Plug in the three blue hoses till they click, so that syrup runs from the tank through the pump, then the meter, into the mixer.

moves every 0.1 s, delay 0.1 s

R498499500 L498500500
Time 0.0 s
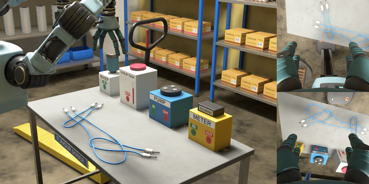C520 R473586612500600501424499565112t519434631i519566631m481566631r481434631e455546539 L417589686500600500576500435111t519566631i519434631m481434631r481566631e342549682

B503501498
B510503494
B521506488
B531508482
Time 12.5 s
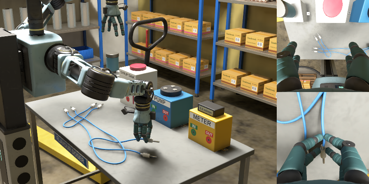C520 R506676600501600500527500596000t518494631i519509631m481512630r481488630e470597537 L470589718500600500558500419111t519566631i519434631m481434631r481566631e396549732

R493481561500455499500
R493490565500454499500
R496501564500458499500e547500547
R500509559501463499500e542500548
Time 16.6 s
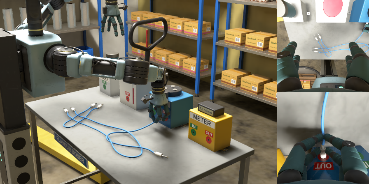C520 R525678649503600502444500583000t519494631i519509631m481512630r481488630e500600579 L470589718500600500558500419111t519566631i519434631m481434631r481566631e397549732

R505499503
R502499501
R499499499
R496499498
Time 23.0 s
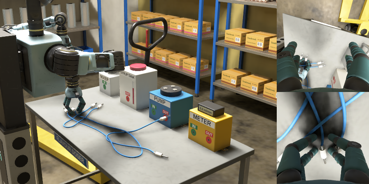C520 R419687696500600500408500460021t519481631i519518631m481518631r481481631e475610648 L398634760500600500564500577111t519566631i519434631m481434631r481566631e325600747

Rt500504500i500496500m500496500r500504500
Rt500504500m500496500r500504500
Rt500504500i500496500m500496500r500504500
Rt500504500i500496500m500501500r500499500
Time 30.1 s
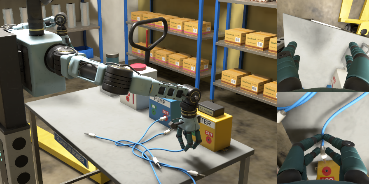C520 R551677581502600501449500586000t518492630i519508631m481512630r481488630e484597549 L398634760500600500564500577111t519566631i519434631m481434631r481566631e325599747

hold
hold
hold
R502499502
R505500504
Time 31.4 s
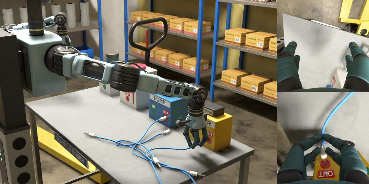C520 R560678588503600502450500587000t518492630i519507631m481512630r481488630e491598557 L398634760500600500564500577111t519566631i519434631m481434631r481566631e325599747

R515499510
R514499510
R515499510
R514499510
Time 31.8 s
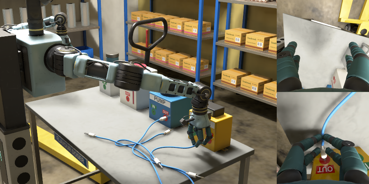C520 R564678591503600502450500587000t518492630i519507631m481512630r481488630e494599563 L398634760500600500564500577111t519566631i519434631m481434631r481566631e325599747

R514499510
R515499510
hold
hold
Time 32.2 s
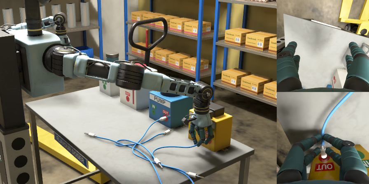C520 R566678592503600502450500587000t518492630i519507631m481512630r481488630e496600567 L397634759500600500564500577111t519566631i519434631m481434631r481566631e325599747

R504499503
R501499501
R499499499
R496499498
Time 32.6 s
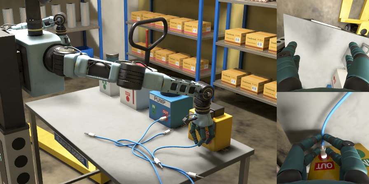C520 R566678592503600502450500587000t518492630i519507631m481512630r481488630e496600567 L397634760500600500564500577111t519566631i519434631m481434631r481566631e325599747

R496499498
hold
hold
hold
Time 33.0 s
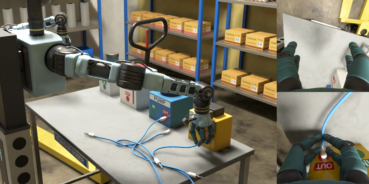C520 R566678592504600502450500587000t518492630i519507631m481512630r481488630e495600565 L398634760500600500564500577111t519566631i519434631m481434631r481566631e325599747

hold
Rt500534473i500455454m500455459r500545458
Rt500516489i500474480m500473482r500527482
R497498498t500490499i500507498m500503499r500497499
Rt500480501i500521501m500516501r500484501
Rt500478502i500524502m500518502r500483501
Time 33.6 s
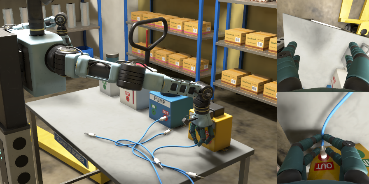C520 R566678592504600503450500587001t518490629i519508629m481513629r481486630e495600564 L398634760500600500564500577111t519566631i519434631m481434631r481566631e325600747

Rt500486501i500521501r500485501
Rt500496500i500507500m500506500r500494500
Rt500501500i500501500m500501500r500499500
R499497500i500497500m500499500
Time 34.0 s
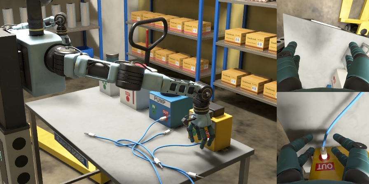C520 R565678592504600502450500587044t518470631i519531631m481529631r481471631e495600564 L398634760500600500564500577111t519566631i519434631m481434631r481566631e325599747

R497492499r500501500
R494484496500502500500
R491475493500505500500
R484468489500512500500
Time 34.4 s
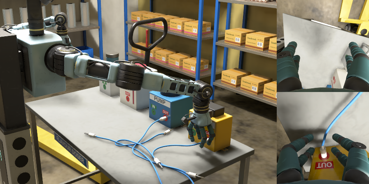C520 R565677592504600502450500587041t518472631i519529631m481528631r481471631e494599563 L398634760500600500564500577111t519566631i519434631m481434631r481566631e325599747

R477466486500521501500
R469470483500532501500
R463477482500540501500
R457486482500545502500
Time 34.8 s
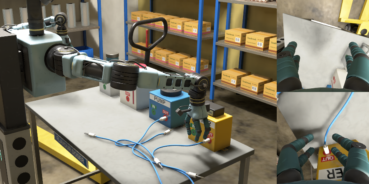C520 R561668588504600502463500593040t518472631i519529631m481528631r481471631e489596554 L398634760500600500564500577111t519566631i519434631m481434631r481566631e325599747

R452495483500547502500
R449502485500548502500
R447507486501549502500
R446509487501549502500e461505474
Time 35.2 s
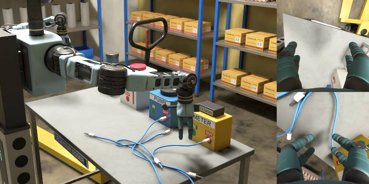C520 R548664583504600500508500600040t518472631i519528631m481528631r481471631e479596544 L398634760500600500564500577111t519566631i519434631m481434631r481566631e325599747

R446510487501549502500e460506476
R446510487501548502500e460507478
R448510488501547502500e459506480
R454510490502541502500e463505484
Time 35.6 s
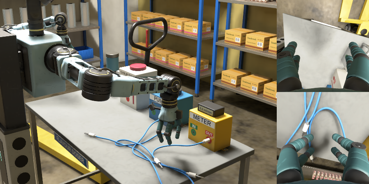C520 R530667578502600499562500579040t518472631i519528631m481528631r481471631e467597535 L398634760500600500564500577111t519566631i519434631m481434631r481566631e325599747

R464507492501533501500
R475505494501522501500
hold
R493501498
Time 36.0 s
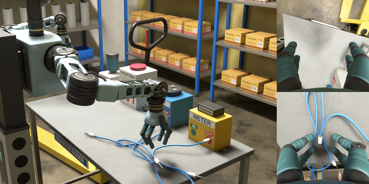C520 R518669575501600500587499550040t518472631i519528631m481528631r481471631e457599531 L398634760500600500564500577111t519566631i519434631m481434631r481566631e325599747

hold
hold
hold
R500504499502502501500t500505500i500495500m500495500r500504500
R500509499504504502500
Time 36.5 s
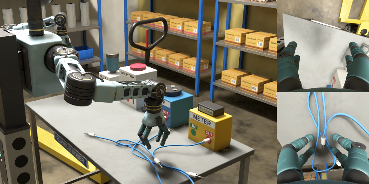C520 R517670574500600500589500546040t518472631i519528631m481528631r481471631e456599530 L398634760500600500564500577111t519566631i519434631m481434631r481566631e325599747

R501517499508507503500t500505500i500495500m500495500r500504500
R502524499510508504500t500504500i500496500m500496500r500504500
R502527498511508504500t500501500i500499500m500499500r500501500
R502527498509507504500t500511497i500484495m500484495r500516496
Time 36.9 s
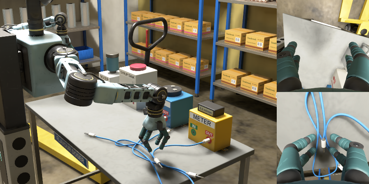C520 R517673574498600504591500542030t518477631i519524631m481523631r481475631e456599530 L398634760500600500564500577111t519566631i519434631m481434631r481566631e325599747

R501523499506505502500t500501500i500499500m500499500r500503500
R500519499t500509497i500486495m500485495r500514495
R499514500t500495501i500506502m500506502r500495502
R499510499
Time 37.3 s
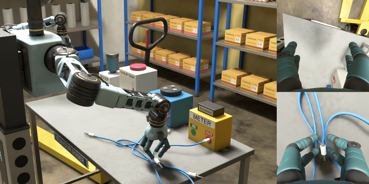C520 R518682574494599514594500535016t518483630i519516629m481515629r481484629e458599531 L398634760500600500564500577111t519566631i519434631m481434631r481566631e325599747

R499506500t500494502
hold
hold
hold
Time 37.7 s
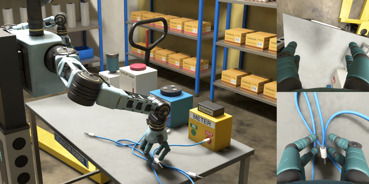C520 R518684574494599514594500534025t518479631i519521631m481520631r481480631e459599532 L398634760500600500564500577111t519566631i519434631m481434631r481566631e325599747

hold
Rt500505500i500495500m500495500r500505500
hold
Rt500505500m500495500r500505500
Rt500505500i500495500m500495500r500505500
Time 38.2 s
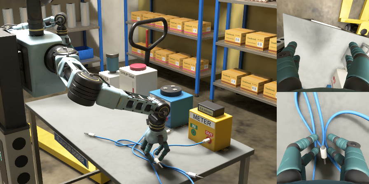C520 R518685574495599514594500534018t518483631i519517631m481517631r481483631e459599532 L398634760500600500564500577111t519566631i519434631m481434631r481566631e325599747

Rt500505500i500495500m500495500r500505500
Rt500505500m500495500r500505500
Rt500505500i500495500m500501500r500500499
Rt500505500i500495500m500501499r500500499
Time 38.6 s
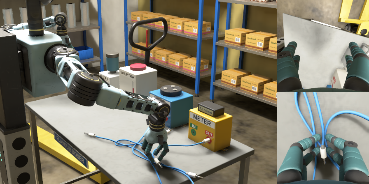C520 R518684574495599514594500534007t518489631i519512631m481515632r481486632e459599532 L398634760500600500564500577111t519566631i519434631m481434631r481566631e325599747

Rt500505500i500495500
Rt500505500i500495500
Rt500505500i500495500
Rt500506500i500495500
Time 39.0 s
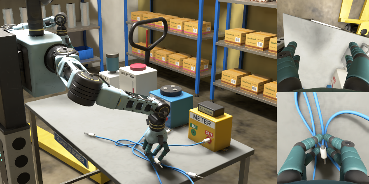C520 R518685574495599514594500534000t518494632i519508631m481516631r481485631e459599532 L398634760500600500564500577111t519566631i519434631m481434631r481566631e325599747

Ri500494499
Ri500492499
Rt500519489i500473484m500476489r500524489
Rt500532475i500455461m500457469r500543469
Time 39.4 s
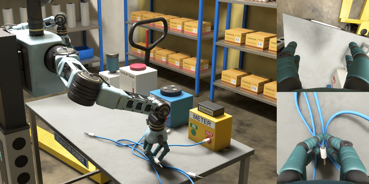C520 R518684574495599514594500534000t518496633i519508633m481516631r481485631e459599532 L398634760500600500564500577111t519566631i519434631m481434631r481566631e325599747

Rt500540461i500449437m500450449r500550448
Rt500539463i500450438
Rt500538465r500548449
R500497499t501537466m500452450
R500492499
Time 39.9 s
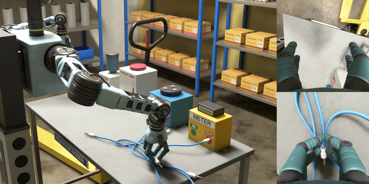C520 R518685574495599514594500534000t518499630i519507633m481512630r481489630e459599532 L398634760500600500564500577111t519566631i519434631m481434631r481566631e325599747

R500485502500498500500e496503499
R502476506500495500500t500537466
R505472515499488500500
R509471526499479499500
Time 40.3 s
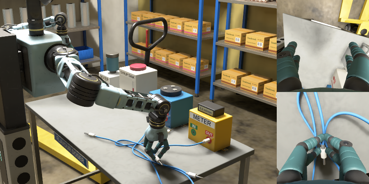C520 R518682574494599514594500535000t519499630i519507633m481512630r481489630e458600531 L398634760500600500564500577111t519566631i519434631m481434631r481566631e325599747

R513474538498469499500
R516477547497462498500
R515479553497458498500t500533471i500451447m500454458r500545457
R511481556497457497500t500529476i500455457m500459467r500541466
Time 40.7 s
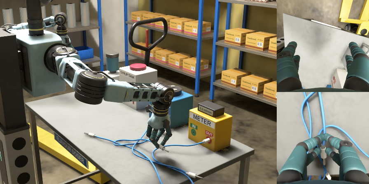C520 R521674582492599511583500555000t518499630i519507633m481512630r481489630e466598535 L398634760500600500564500577111t519566631i519434631m481434631r481566631e325599747

R504483559498456497500t500524482i500461467m500464476r500536475
R497485561499456497500t500518487i500468476m500471483r500529483
R491486562499456497500t500513491i500476484m500479489r500521489
R487487563499457496500t500506496i500486492m500488495r500512495
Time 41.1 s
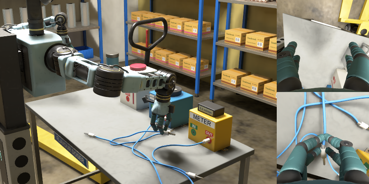C520 R523667602492600504545501590000t518498630i519507632m481513630r481489630e479596543 L398634760500600500564500577111t519566631i519434631m481434631r481566631e325599747

R482489563500458496500t500500499i500496497m500497499r500503499
R476491563500461497500i500496498e529492536 Le499500500
R470494562501463497500i500496498e527491537
R464495562501466497500i500496498
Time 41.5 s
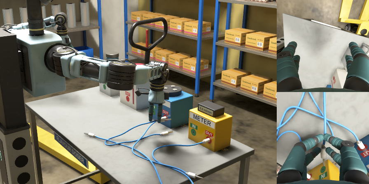C520 R519664621495600499501501600000t518496630i519508631m481514631r481487631e488595554 L398634760500600500564500577111t519566631i519434631m481434631r481566631e325599747

R460497561501468497500t500502499
R458498561502470498500
R457499560502473498500i500496498
R456500560502478499500e519496555
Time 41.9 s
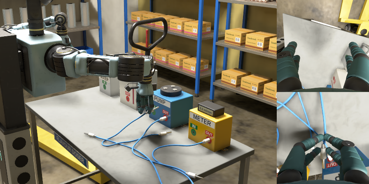C520 R507663640499600498466501594000t518495630i519508631m481514631r481487631e496592567 L398634760500600500564500577111t519566631i519434631m481434631r481566631e325599747

R455501559501485499500e517495558
R454501558t500501499e513496563 Le502500501
R453502557e508497566
R452503557
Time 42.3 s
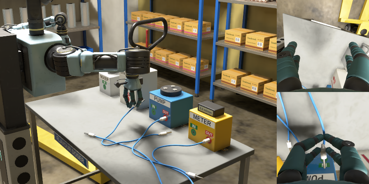C520 R493663659500600499448501585000t518495630i519508631m481514631r481487631e502591585 L398634760500600500564500577111t519566631i519434631m481434631r481566631e325599747

R453503556
R452505556
R452508555t500498499i500497498
R451510554e483509566
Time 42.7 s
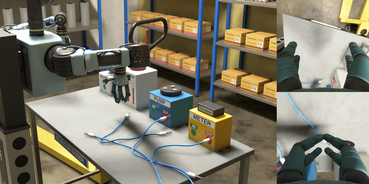C520 R479664676501600499447502585000t518495630i519508631m481511630r481490630e502591606 L398634760500600500564500577111t519566631i519434631m481434631r481566631e325600747

R456513551t500495501i500502501m500499501r500502501e481510559
R464516546t500494502m500499502e478512553
R478521538t500496501i500502501r500502501e481516539
R493526529t500499501i500499501m500497501r500503501e485517527
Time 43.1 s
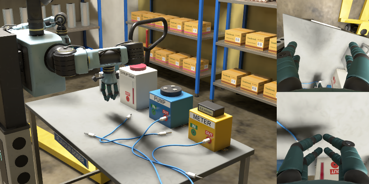C520 R465667691500600498447501585001t518491630i519508631m481510630r481492630e496594625 L398634760500600500564500577111t519566631i519434631m481434631r481566631e325600747

R505526520i500498500m500495500r500503500
R510523512t500497500i500501500m500499500r500501500
R510516507t500514492i500477486m500475486r500524486
R506509503501500500500t500503500i500498500m500496500r500502500
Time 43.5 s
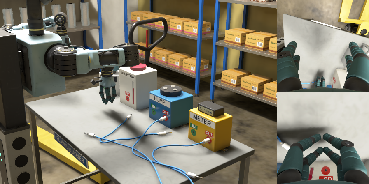C520 R463676700500600499447501585004t518488631i519508631m481508632r481494631e491599633 L398634760500600500564500577111t519566631i519434631m481434631r481566631e325600747

Rt500499501m500498500
Rt500499502
Rt500502501
Ri500499500
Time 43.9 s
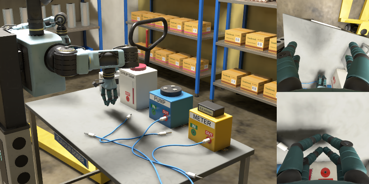C520 R464678702500600499447500585000t518490631i519506631m481507632r481493632e491601633 L398634760500600500564500577111t519566631i519434631m481434631r481566631e325600747

Rt500504500
Rt500508496i500486493m500484492r500515492
R500500498t500524485i500464473m500463472r500537472
R501500497t500528479i500459463m500458462r500542462
Rt500521485i500466473m500465472r500535472
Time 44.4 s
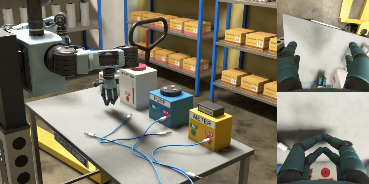C520 R464678702500600500447500585000t518494630i519504631m481505631r481495631e491601633 L398634760500600500564500577111t519566631i519434631m481434631r481566631e325600747

Rt500514491i500474482m500473481r500527481
Rt500508495i500483489m500481488r500518488
Rt500502499i500493496m500491495r500508495
Rt500498500i500500499m500497498r500502498
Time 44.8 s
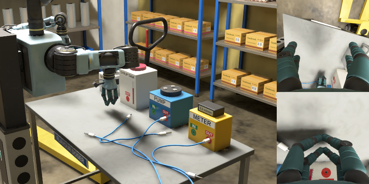C520 R464678701500600500447500585000t518493629i519504630m481505631r481495631e491601633 L398634760500600500564500577111t519566631i519434631m481434631r481566631e325600747

Rm500498498r500502498
R500499498t500499500m500498498
R504498493500496500500t500494501i500506501m500504500r500496500
R509496485500491500500t500485502i500518502m500517501r500483501
R518492473500483500500t500480501i500524501m500524501r500476501
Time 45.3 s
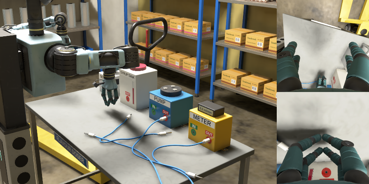C520 R465678700500600499446500584004t518488630i519508630m481508631r481492630e491601632 L398634760500600500564500577111t519566631i519434631m481434631r481566631e325600747

R526489461501476500500i500520500
R533486452500469500500e522484450
R536485446500466500500t500498500i500504500m500504500r500496500e520484445
R537485445500465500500i500501500e515485442
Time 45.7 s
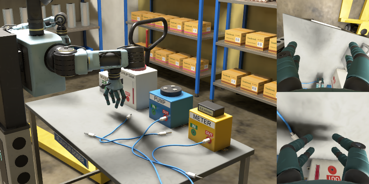C520 R473675689500600500426500567043t518470631i519529631m481530632r481470631e497598622 L398634760500600500564500577111t519566631i519434631m481434631r481566631e325600747

R535485447500466500500t500501500m500499500r500501500e512488442
R529488456499472500500e507490453
R522491466499479500500i500499500
R513495479499487500500
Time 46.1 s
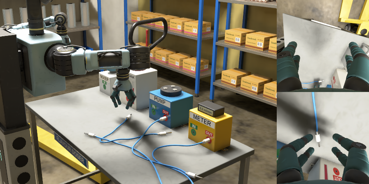C520 R484671675500600501408500539043t518471631i519529631m481530632r481470631e502594604 L398634760500600500564500577111t519566631i519434631m481434631r481566631e325599747

Rm500499500r500501500
Rt500501501i500499500m500498500
Rr500501500
Rt500501500
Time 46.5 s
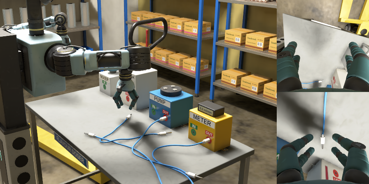C520 R487670671500600500405500531041t518471631i519529631m481529632r481471631e502593599 L398634760500600500564500577111t519566631i519434631m481434631r481566631e325600747

hold
R500500499t500506500i500494500m500494500r500505500
R500504499500501500500
R500510499500502500500t500505500i500494500m500494500r500506500
R500521499500505500500t500505499i500493499m500492498r500507499
R499529499500507500500t500516494i500477491m500476490r500523491
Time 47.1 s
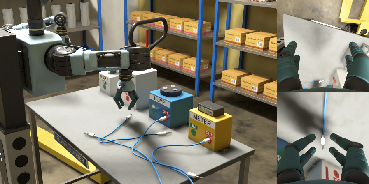C520 R487671671500600500405500532030t518477631i519523631m481523632r481476631e502593599 L398634760500600500564500577111t519566631i519434631m481434631r481566631e325600747

R499534499500507500500t500501500i500499500m500500499r500501500
R499534499500506500500
R499529499m500511504
R499524499
